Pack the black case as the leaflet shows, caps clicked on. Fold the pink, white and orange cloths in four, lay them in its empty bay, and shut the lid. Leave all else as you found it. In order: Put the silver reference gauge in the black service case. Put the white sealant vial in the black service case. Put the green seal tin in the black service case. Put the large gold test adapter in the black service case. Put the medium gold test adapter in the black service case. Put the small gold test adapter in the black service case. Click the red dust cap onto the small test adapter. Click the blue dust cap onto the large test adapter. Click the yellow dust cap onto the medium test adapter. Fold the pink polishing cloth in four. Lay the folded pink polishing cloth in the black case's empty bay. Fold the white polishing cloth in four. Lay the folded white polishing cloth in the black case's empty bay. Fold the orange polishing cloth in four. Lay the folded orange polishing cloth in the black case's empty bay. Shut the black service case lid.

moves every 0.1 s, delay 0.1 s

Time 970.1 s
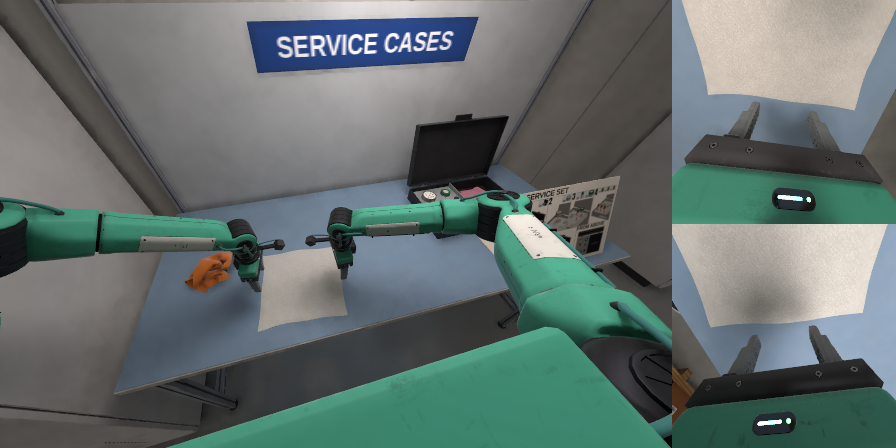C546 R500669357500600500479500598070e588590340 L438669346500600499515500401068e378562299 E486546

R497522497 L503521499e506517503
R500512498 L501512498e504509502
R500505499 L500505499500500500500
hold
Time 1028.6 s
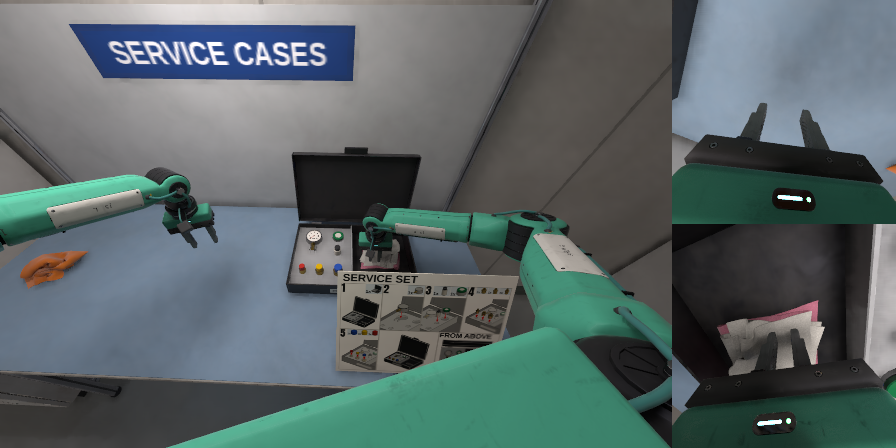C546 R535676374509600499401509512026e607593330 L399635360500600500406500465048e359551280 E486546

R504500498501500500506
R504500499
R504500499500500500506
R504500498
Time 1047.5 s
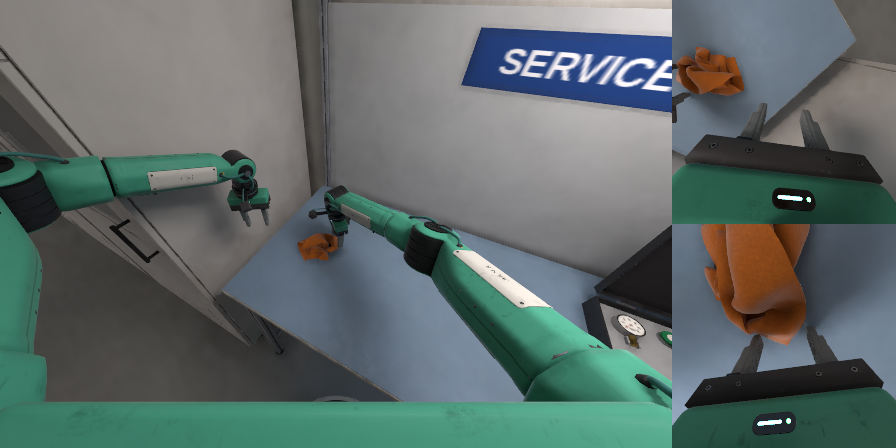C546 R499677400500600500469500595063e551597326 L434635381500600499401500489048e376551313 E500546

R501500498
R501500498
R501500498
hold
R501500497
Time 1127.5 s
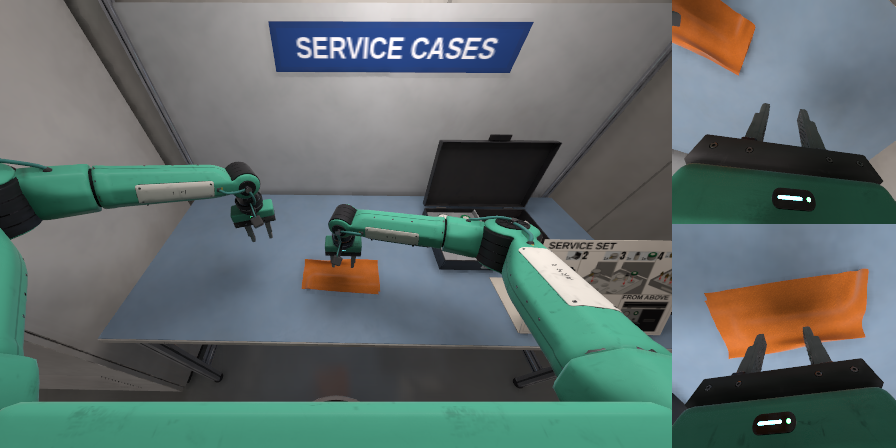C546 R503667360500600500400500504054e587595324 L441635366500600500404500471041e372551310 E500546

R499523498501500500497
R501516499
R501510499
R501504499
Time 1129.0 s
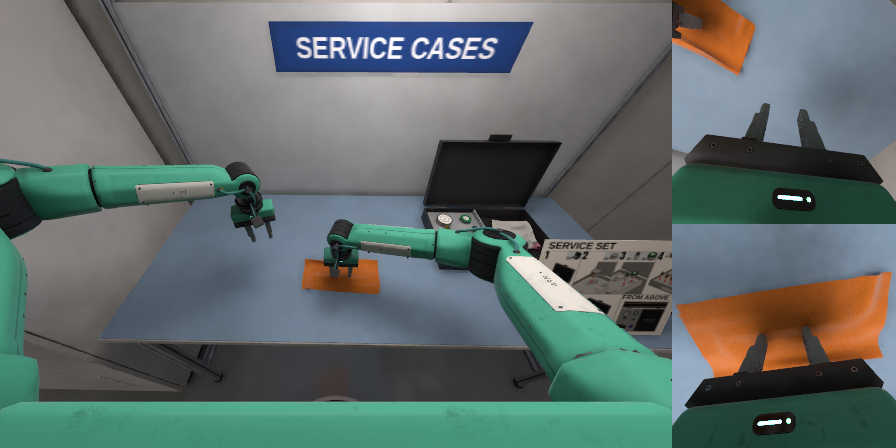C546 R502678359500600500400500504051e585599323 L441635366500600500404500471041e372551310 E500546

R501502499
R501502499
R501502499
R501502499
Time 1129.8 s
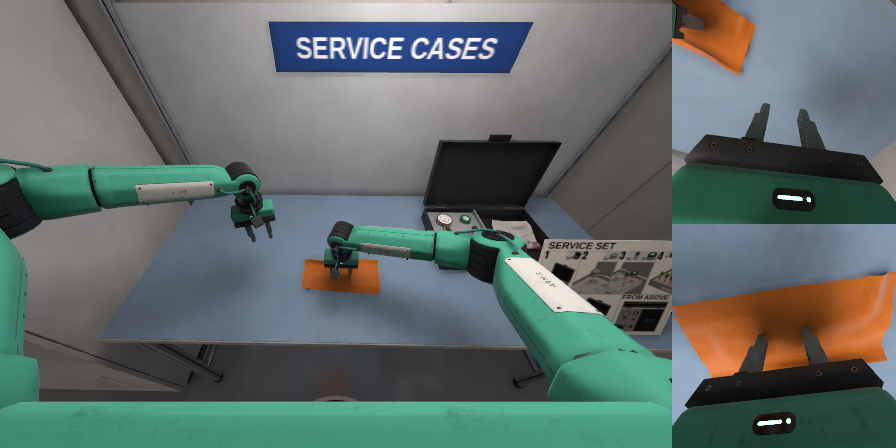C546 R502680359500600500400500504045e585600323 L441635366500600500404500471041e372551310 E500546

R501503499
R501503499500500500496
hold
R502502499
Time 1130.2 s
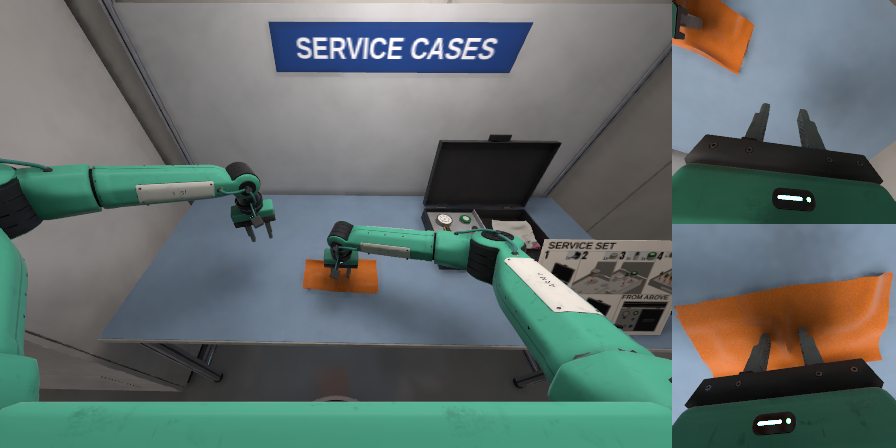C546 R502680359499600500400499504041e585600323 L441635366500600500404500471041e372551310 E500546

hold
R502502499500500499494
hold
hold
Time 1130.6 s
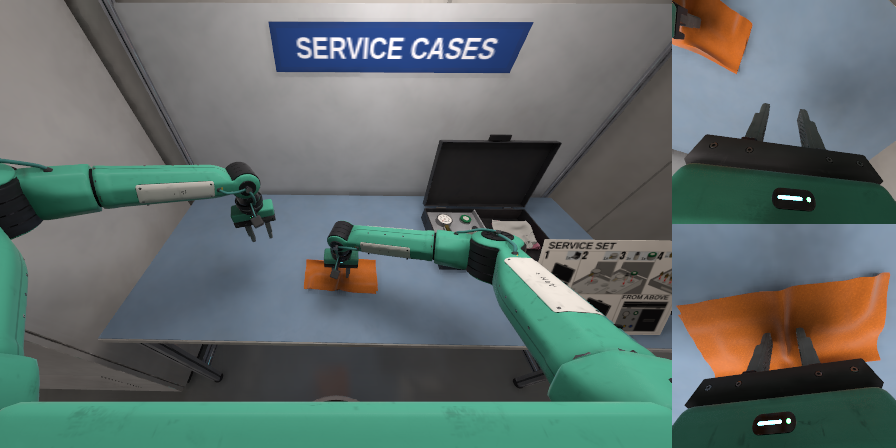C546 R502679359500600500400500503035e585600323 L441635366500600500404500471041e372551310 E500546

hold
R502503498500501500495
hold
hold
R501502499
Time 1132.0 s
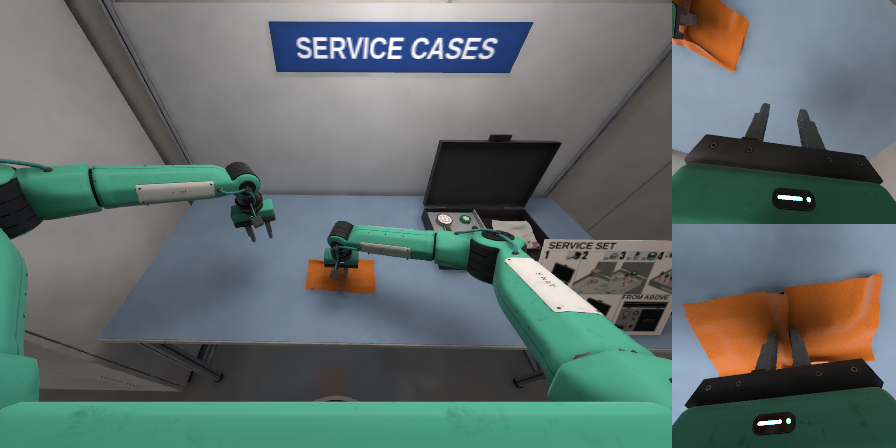C546 R502679359499600500400499504020e585600323 L441635366500600500404500471041e372551310 E500546

hold
R501502498500500500500
hold
R501503498500500500494
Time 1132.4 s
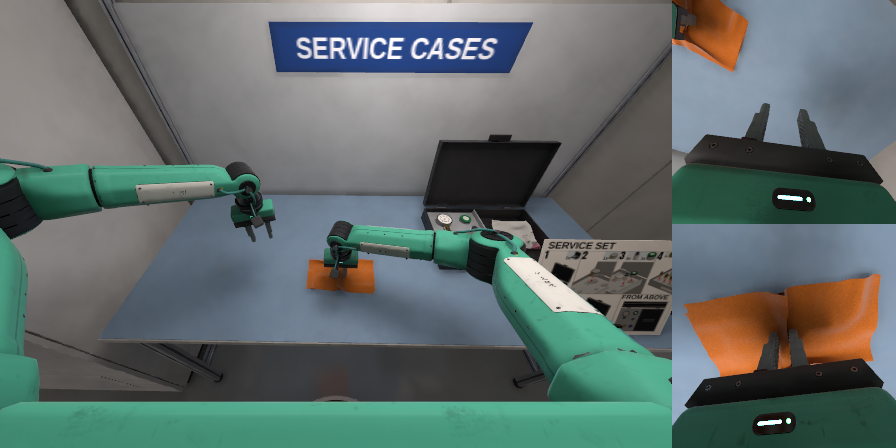C546 R502679359500600500400500504015e585600323 L441635366500600500404500471041e372551310 E500546

hold
R501502498
hold
R501503499500500500497
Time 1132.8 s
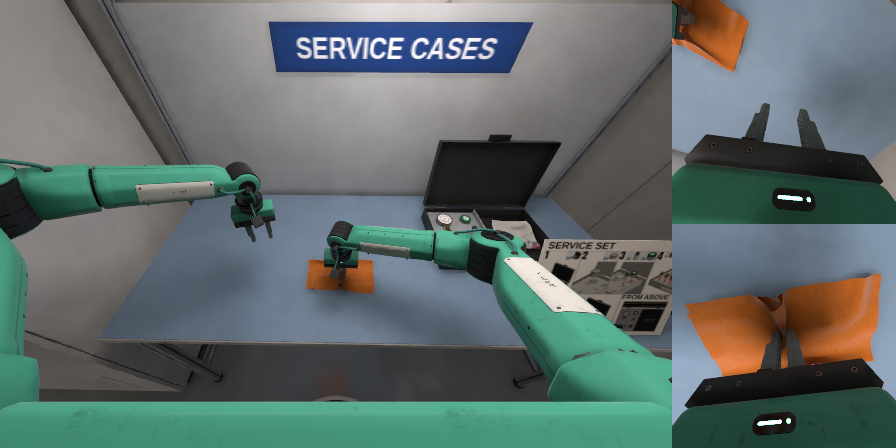C546 R502679359500600500400500504009e585600323 L441635366500600500404500471041e372551310 E500546

R501502498500500500504
R502502498500500500514
R501503499500500500503
R501503499500500500491
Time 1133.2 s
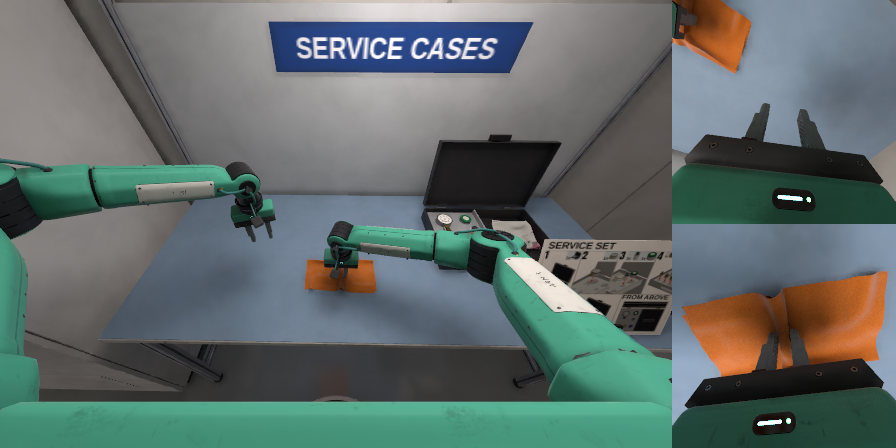C546 R502680359500600500400500504015e585600323 L441635366500600500404500471041e372551310 E500546

R501502499500500500493
hold
R502503498500500500495
hold
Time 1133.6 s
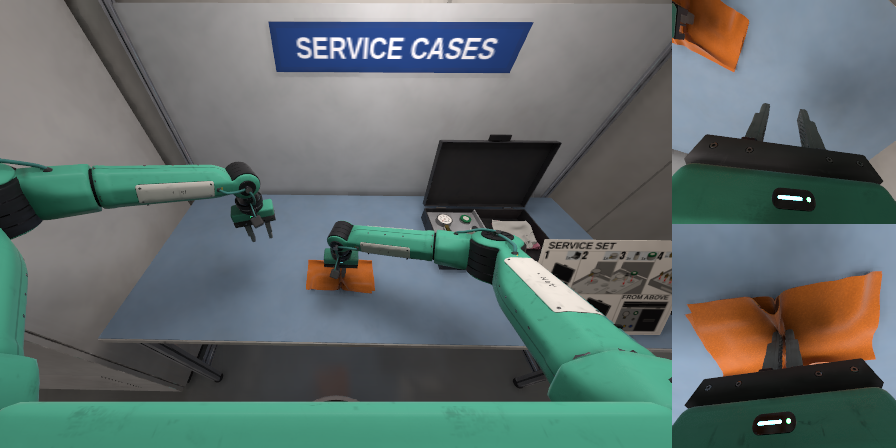C546 R502680359500600500400500504004e585600323 L441635366500600500404500471041e372551310 E500546

R502502498
hold
hold
R501503499
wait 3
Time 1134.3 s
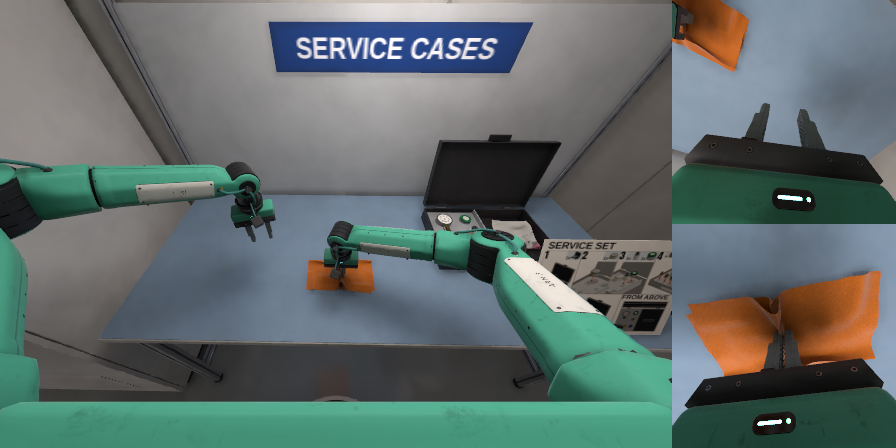C546 R502680360500600501400499504004e585600323 L441635366500600500404500471041e372551310 E500546

R502499498
R502495498
R501487499
R500479499
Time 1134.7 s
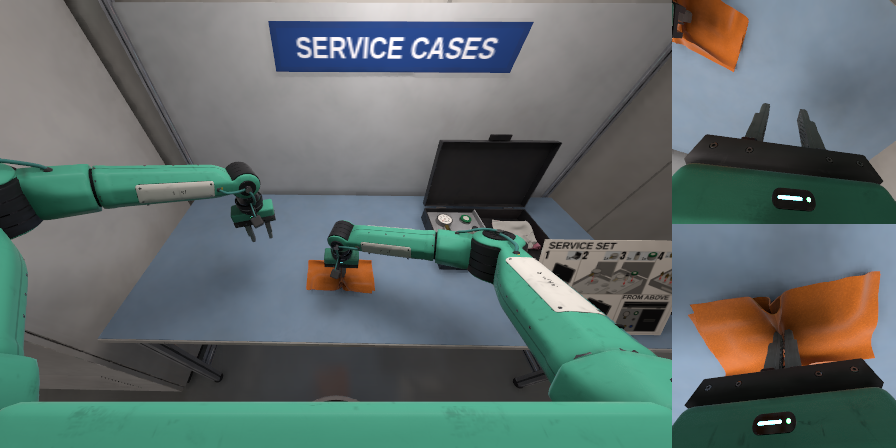C546 R502678359500600500400500504004e585599322 L441635366500600500404500471041e372551309 E500546

R501474499499499500500
R501471499
R501470499
R502469500500501499500
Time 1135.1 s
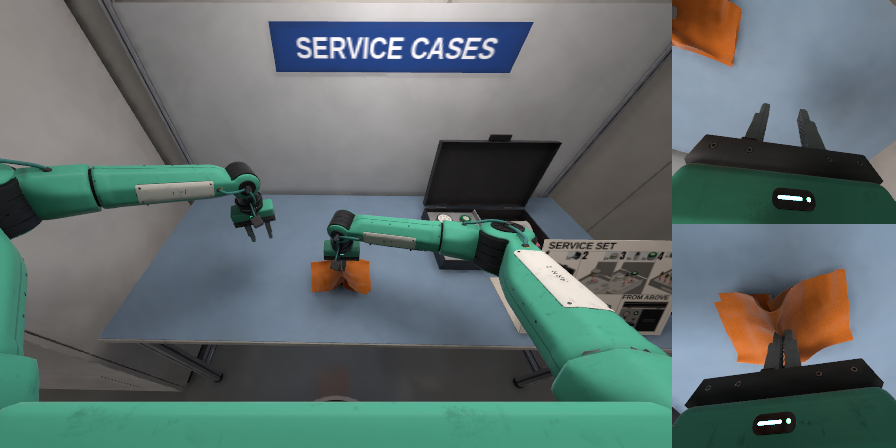C546 R502667359500600500400500503004e587594324 L441635366500600500404500471041e372551310 E500546

R502470500
R502470500500502500500
R503470500500503500500
R504470500500504500500
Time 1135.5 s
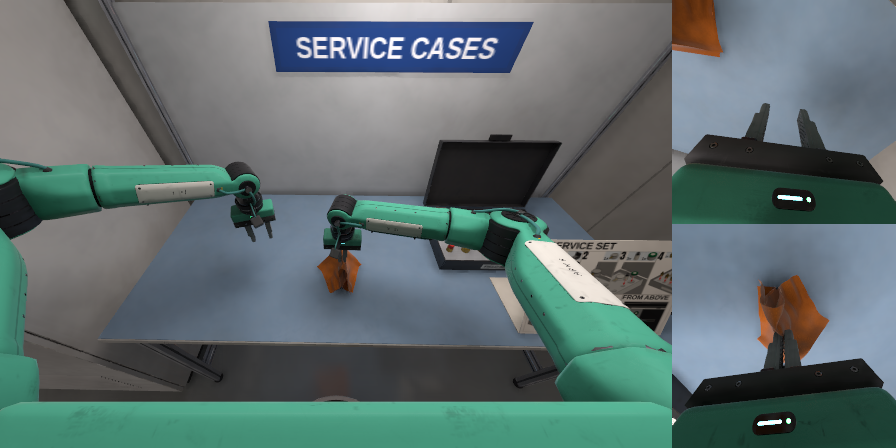C546 R503652359500600500400500506004e590586326 L441635366500600500404500471041e372551310 E500546

R504471500500503500500
R504470501500503500500
R504470501500503500500
R504471500500503500500
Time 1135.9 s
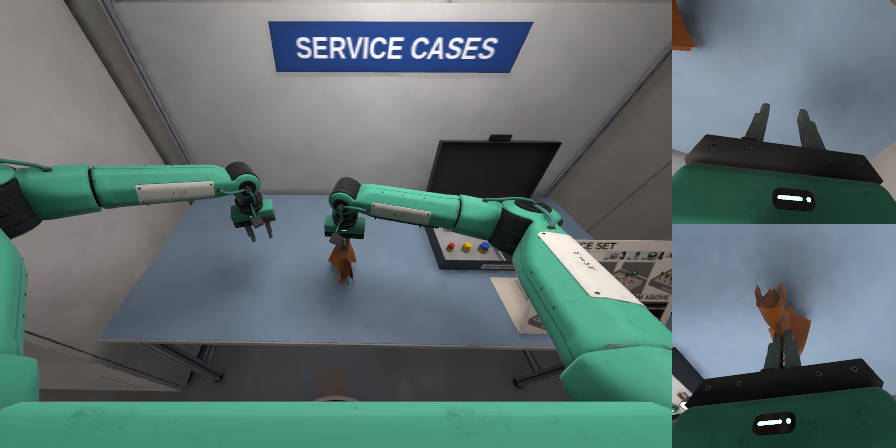C546 R504641360500600500401500511004e591582327 L441635366500600500404500471041e372551310 E500546

R504474500500503500500
R504477500500503500500
R502484500
R501490499
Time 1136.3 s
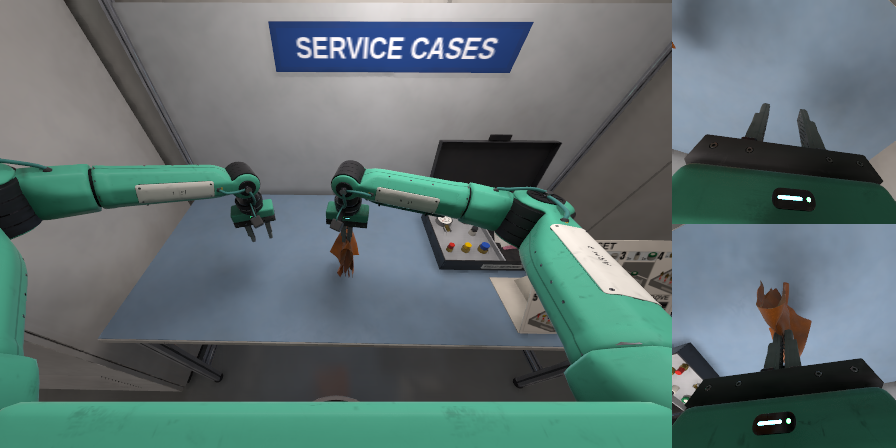C546 R506630361500600500401500515004e593575328 L441635366500600500404500471041e372551310 E500546

R501495499
hold
R501499499500501500500
hold
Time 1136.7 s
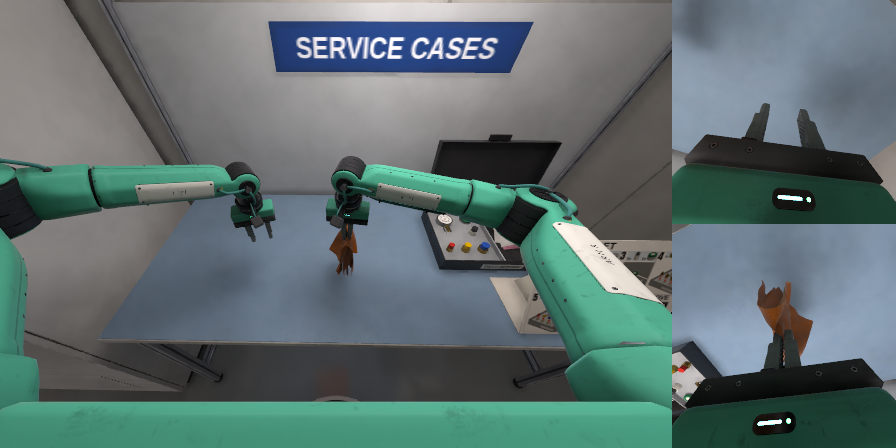C546 R506628361500600500401500515004e593575328 L441635366500600500404500471041e372551310 E500546

hold
hold
hold
hold
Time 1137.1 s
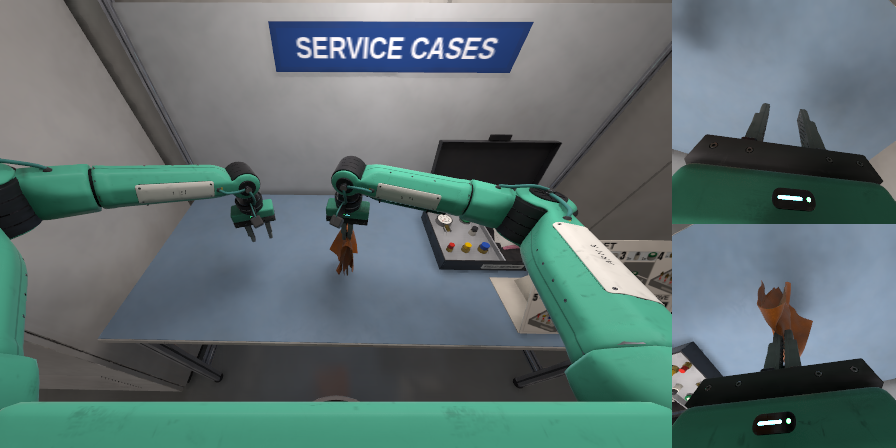C546 R506628361500600500401500516004e593575328 L441635366500600500404500471041e372551310 E500546

hold
hold
hold
hold
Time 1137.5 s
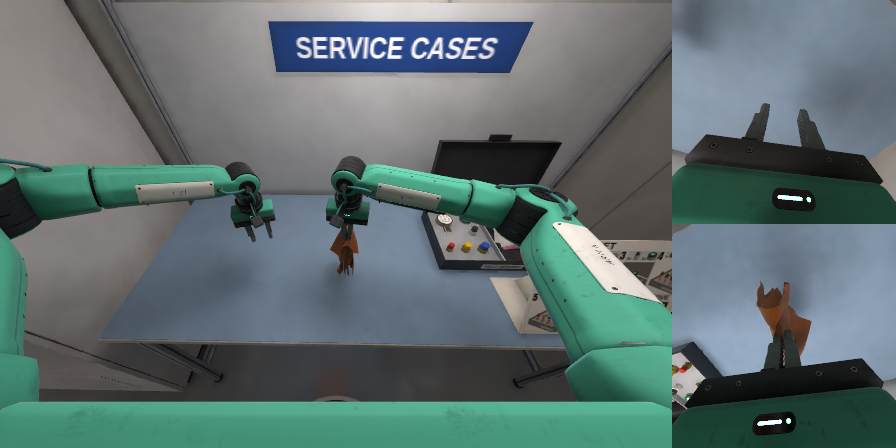C546 R506629361500600500401500516004e593575328 L441635366500600500404500471041e372551310 E500546

hold
hold
B500498501
B500493502
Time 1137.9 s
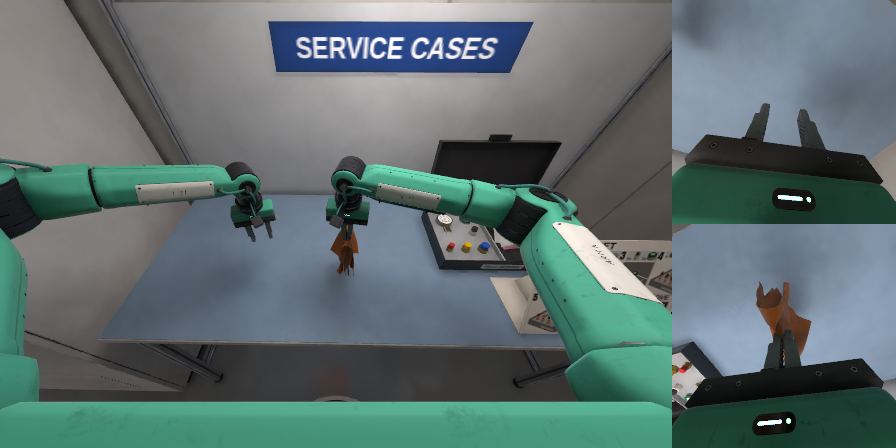C546 R506629361500600500401500516004e594575328 L441635366500600500404500471041e372551310 E500546

B500486505
R503499499500500500500 B500478507
B500471510
B500465512
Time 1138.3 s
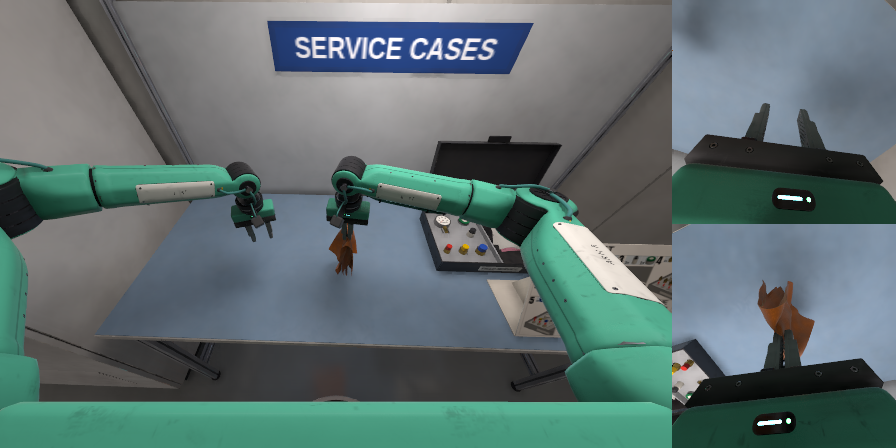C546 R507628361500600500401501515004e594575328 L441635366500600500404500471041e373551310 E500546

B500459514
B500453516
B500448518
B500443520
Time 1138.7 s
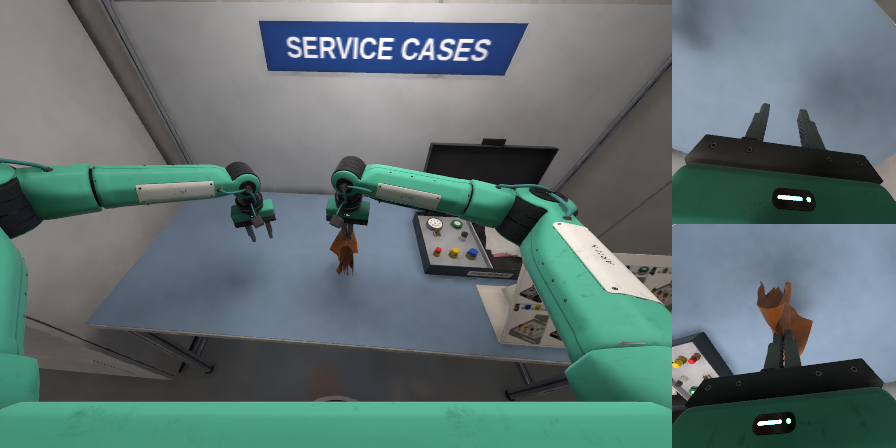C546 R506628361500600500401501515004e592575327 L441635366500600500404500471041e370551311 E500546

B500439521
B500435522
B500432523
B501431524
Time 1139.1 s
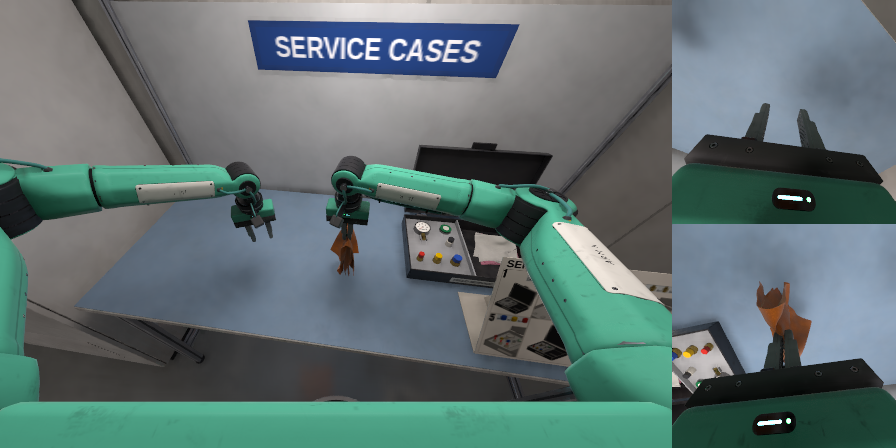C546 R506628361500600500401500516004e593575328 L441635366500600500404500471041e372551310 E500546

B501430524
B500429525
B500429525
R501499498 B501430524
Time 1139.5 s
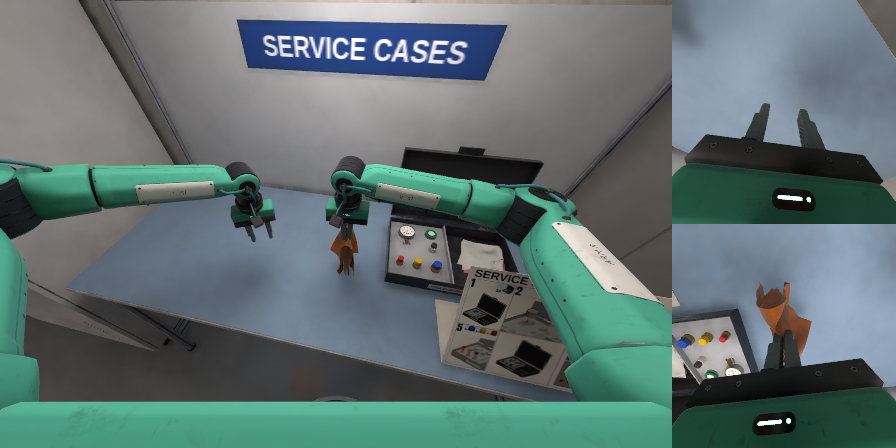C546 R506629361500600500401500516004e593575328 L441635366500600500404500471041e372551310 E500546

B501432523
B500434523
B500437522
B500441520
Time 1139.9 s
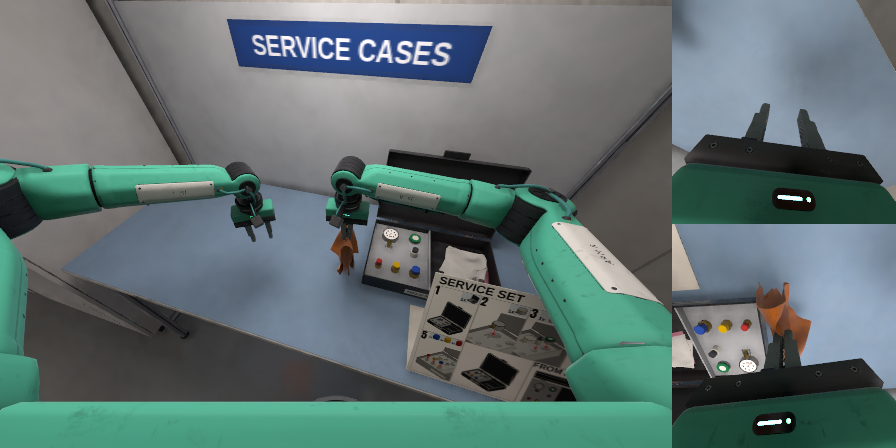C546 R506629361500600500401500516004e590575327 L441635366500600500404500471041e369551311 E500546

B500445519
B500450517
B500456515
B500462513
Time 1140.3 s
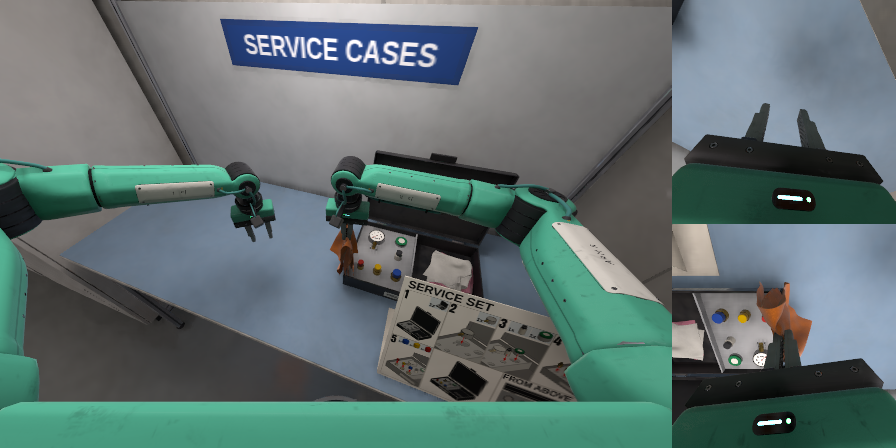C546 R506629361500600500401500516004e591575328 L441635366500600500404500471041e369551310 E500546

B500468511
B500475509
B500482506
B500489503
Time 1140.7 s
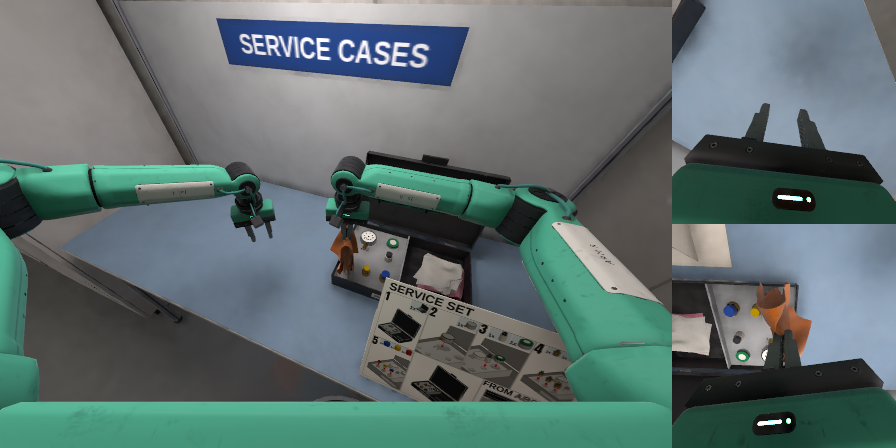C546 R506629361500600500401500516004e592575328 L440635366500600500404500471041e371551310 E500546

hold
hold
hold
hold
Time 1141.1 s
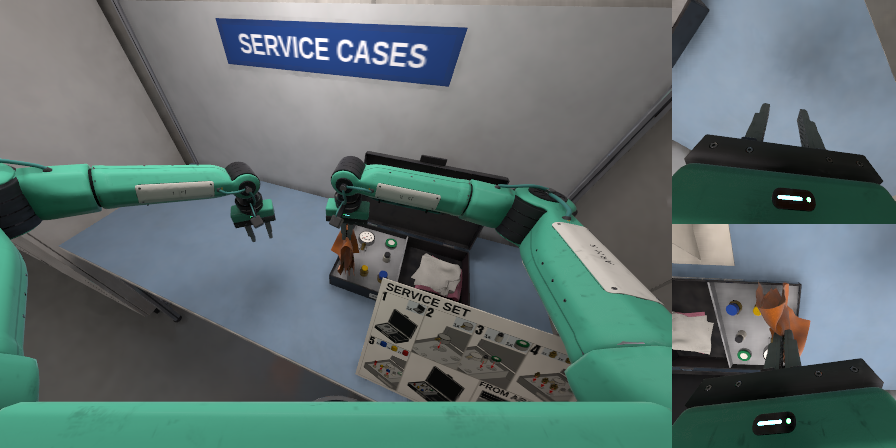C546 R506629361500600500401500516004e593575328 L441635366500600500404500471041e372551309 E500546

hold
hold
hold
R502500500500500501500
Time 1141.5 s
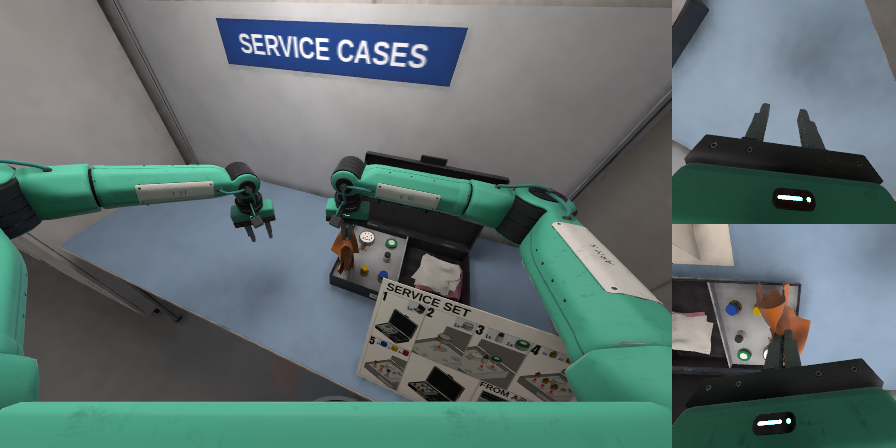C546 R506629361500600500401500516004e593575328 L441635366500600500404500471041e371551310 E500546

R503502502501501503500
R505504504502503506500
R508505506502504509500
R511507508502505511500
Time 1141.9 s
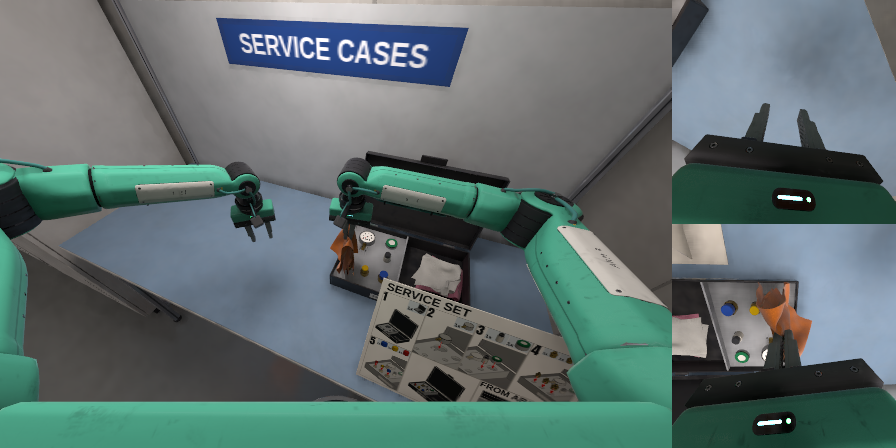C546 R508630363492600502402492519004e598577326 L441635366500600500404500471041e372551309 E500546

R512509508503505512500
R513510506504505512500
R514510504504505512500
R516510501503504511500
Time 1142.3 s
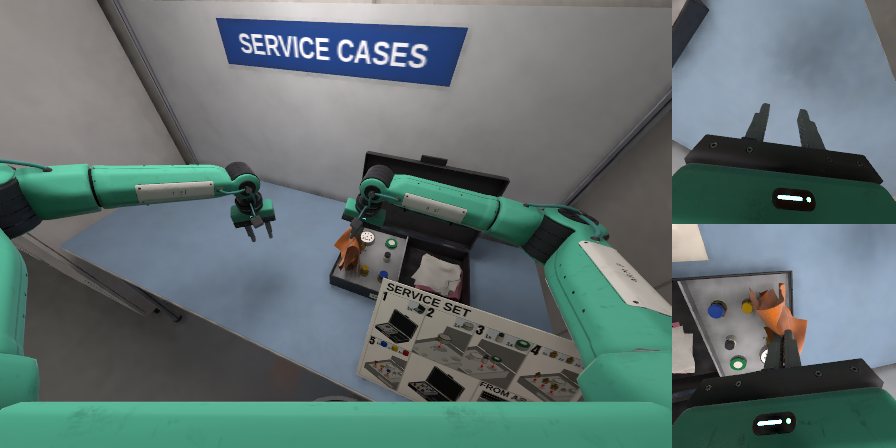C546 R512634366477597507406476526004e607582321 L441635366500600500404500471041e372551309 E500546

R518511499503504510500
R518512498504504510500
R519512497504504510500
R519510495503503510500
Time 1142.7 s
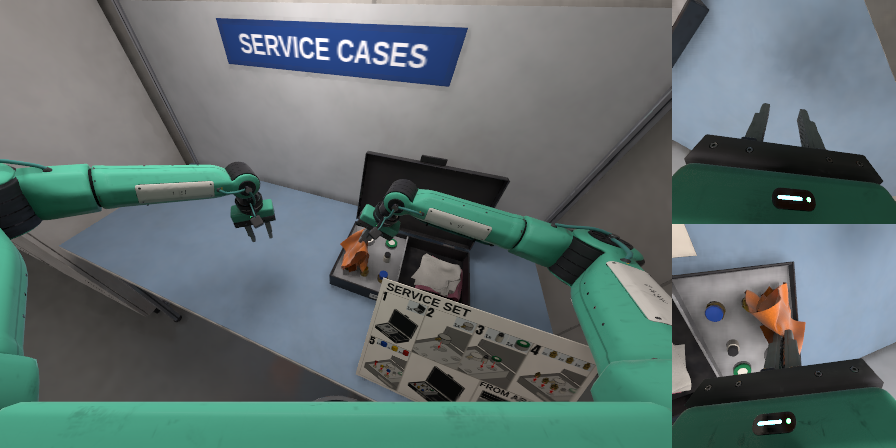C546 R521640366461591514414459530004e621589309 L441635366500600500404500471041e371551310 E500546

R519508494503503509500
R520508493502502506500
R521507493501501504500
R522505492501500503500
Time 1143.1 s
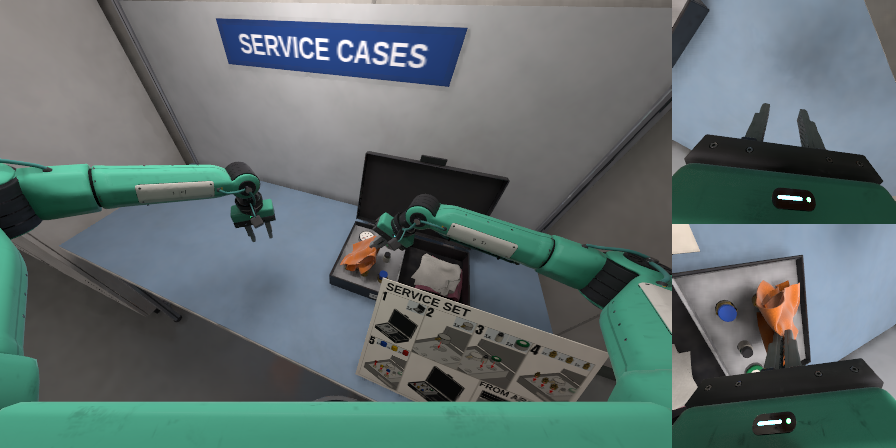C546 R530644364453586518420449531003e631591299 L441635366500600500404500471041e371551310 E500546

R522504491501500502500
R522504490501500502500
R522504490501500502500
R522504490500500502500
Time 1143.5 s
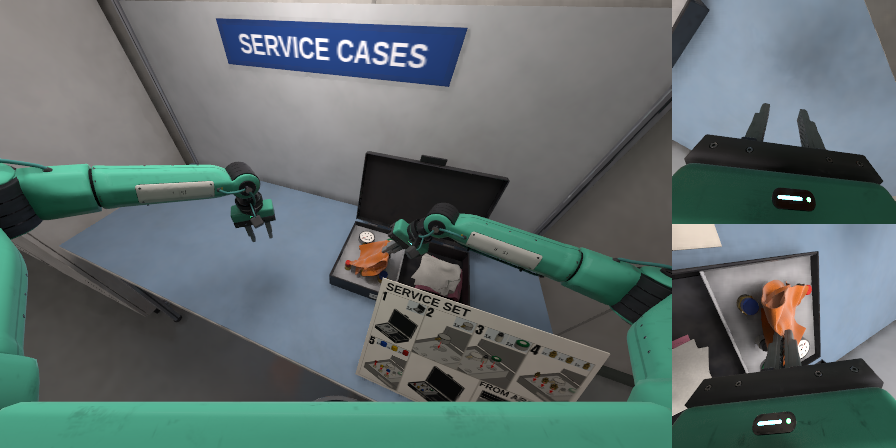C546 R540646360450585520421447530003e638590290 L441635366500600500404500471041e371551310 E500546

R521503491
R521504490500500501500
R522504490
R522504490
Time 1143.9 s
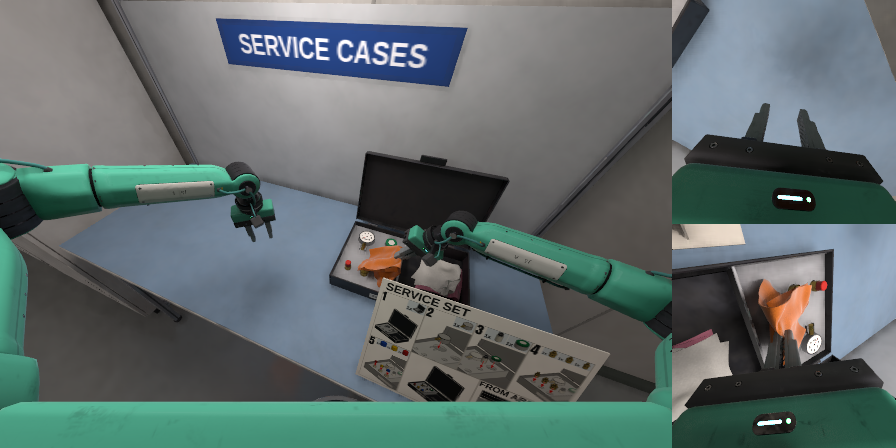C546 R549648357449584520422445530003e644588282 L441635366500600500404500471041e371551310 E500546

R522505490
R521507490
R521508491
R521509491
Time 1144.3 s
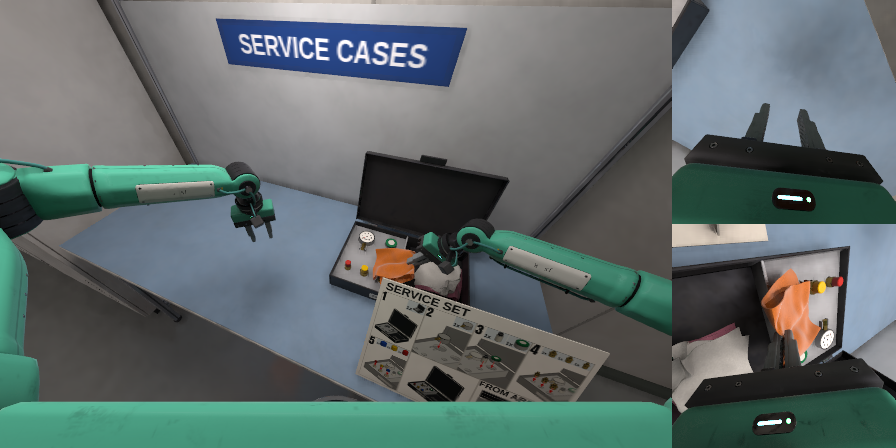C546 R559652353449584520422445530003e649586275 L441635366500600500404500471041e371551310 E500546

R520509491
R517509491
R515508493
R510505495
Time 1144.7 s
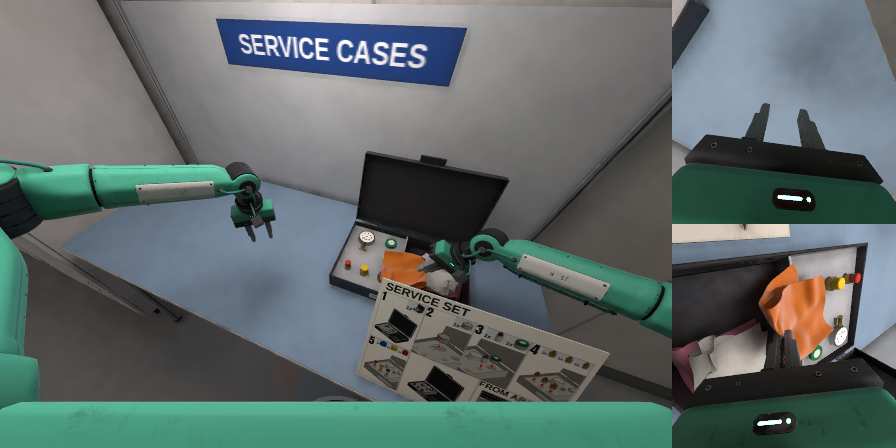C546 R567656350449584520422445530003e652584269 L441635366500600500404500471041e371551310 E500546

R506503496
hold
hold
hold
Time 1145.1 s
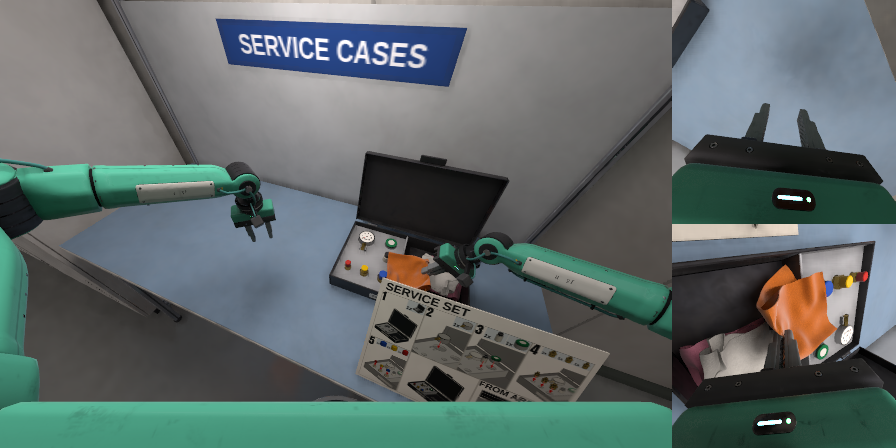C546 R569657349449584520422445531003e652584268 L441635366500600500404500471041e371551310 E500546

hold
hold
R499499499
R498499499
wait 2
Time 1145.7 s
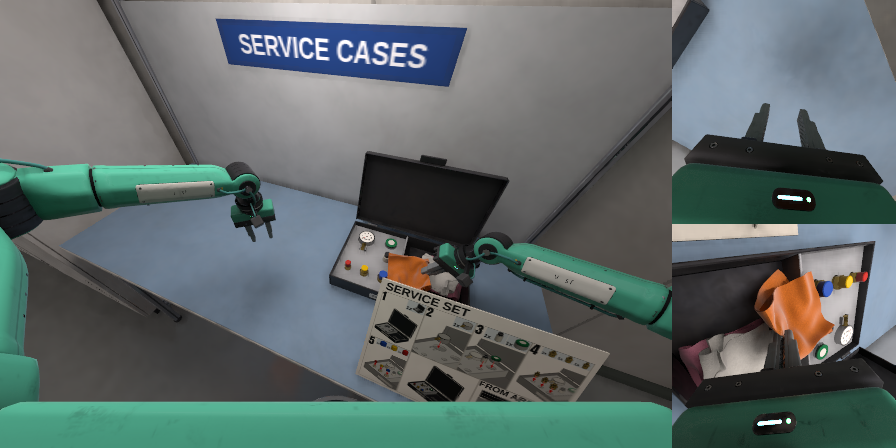C546 R568657349449584520422445530003e652584268 L441635366500600500404500471041e371551310 E500546

hold
R501500499
R503501498
R506502496
R508503495
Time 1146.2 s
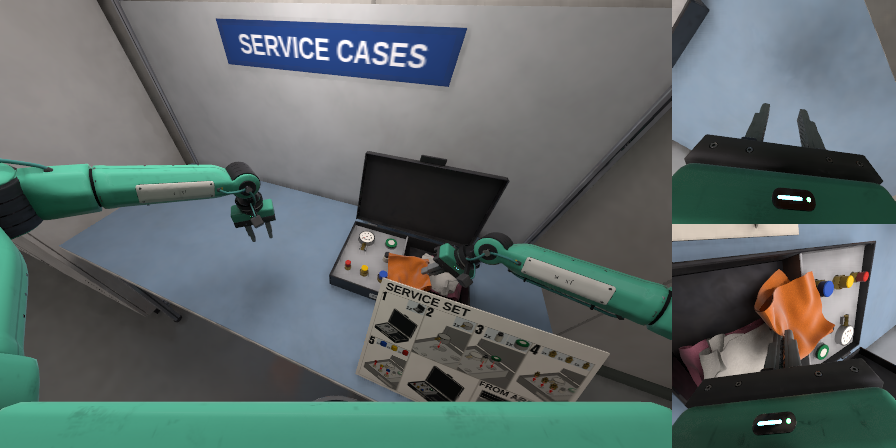C546 R569657349449584520422445530003e652584267 L441635366500600500404500471041e371551310 E500546

R510505495
R512507495
R513507494
R512507494
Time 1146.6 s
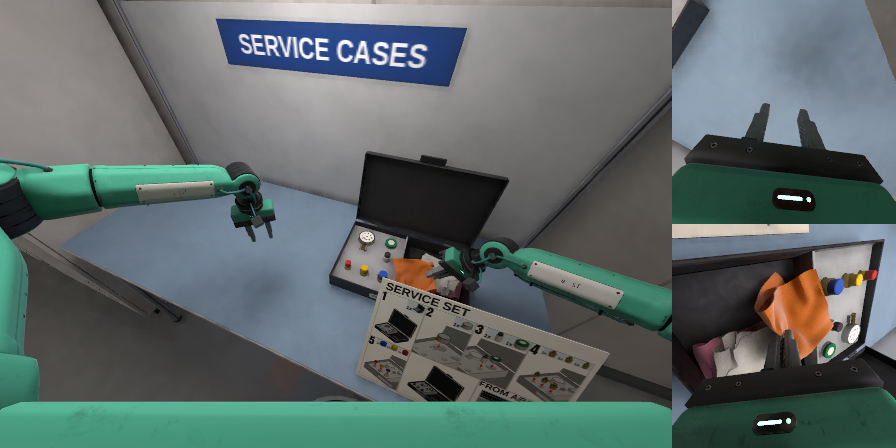C546 R574660347449584520422445530003e654583264 L441635366500600500404500471041e371551310 E500546

R512507495
R512508495
R511508495
R510509494
